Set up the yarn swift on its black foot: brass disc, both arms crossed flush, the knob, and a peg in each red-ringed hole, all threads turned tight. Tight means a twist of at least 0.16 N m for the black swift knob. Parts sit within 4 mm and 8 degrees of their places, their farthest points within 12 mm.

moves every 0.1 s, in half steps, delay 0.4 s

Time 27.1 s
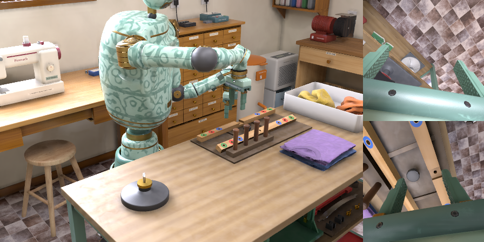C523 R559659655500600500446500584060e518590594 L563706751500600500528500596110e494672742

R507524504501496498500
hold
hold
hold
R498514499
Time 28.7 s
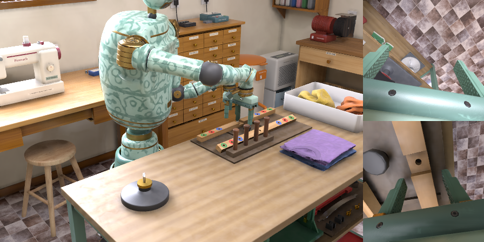C523 R568683668500600500436500577060e525609613 L563706751500600500528500596110e494672742

R500498500500500500460
R498500501500500500490
R498496501500498500490
R498480499500496500490
R497458497500494500500
R490432488500484500500
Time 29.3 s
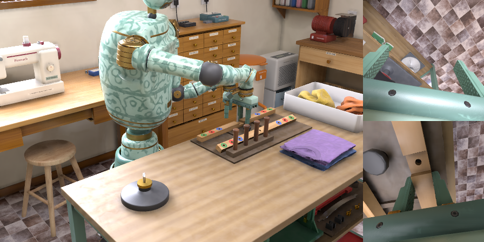C523 R568683668500600500436500577030e525609613 L563706751500600500528500596110e494672742

R481412476500476500500
R464412454500470500500
R449422435501468502500
R436444420499468502500
R430460412499468502500
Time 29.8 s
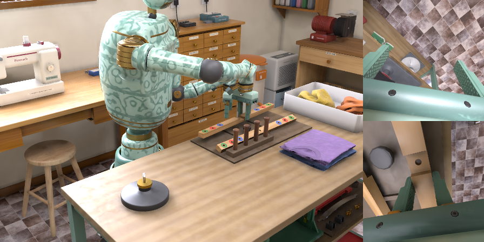C523 R567675667501600500431500573030e524604610 L563707751500600500528500596110e494672742

R425478409499468502500
R424486407499468502500
R423494405499468502500
R424498407499468502500
R423500405498468501500
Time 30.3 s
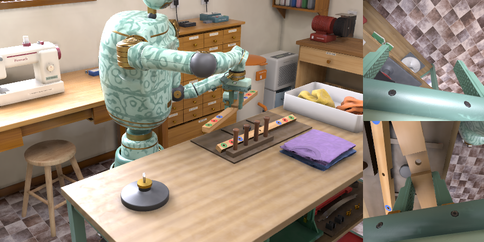C523 R554658650501600501414500551030e515594589 L563707751500600500528500596110e494672742

R424500407498468501500
R423500405499468502500
R424500407499468502500
R423500405498468501500
R423500405498468501500
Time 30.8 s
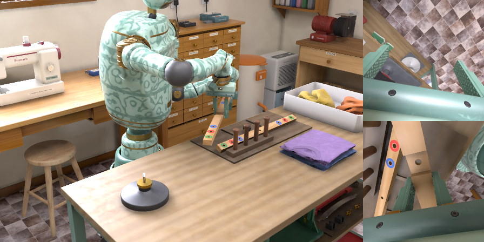C523 R535657627501600501403501524030e492595568 L563707751500600500528500596110e494672742

R424500407499468502500
R424500407499468502500
R423500405498468501500
R423498405498470501500
R424500407498470501500
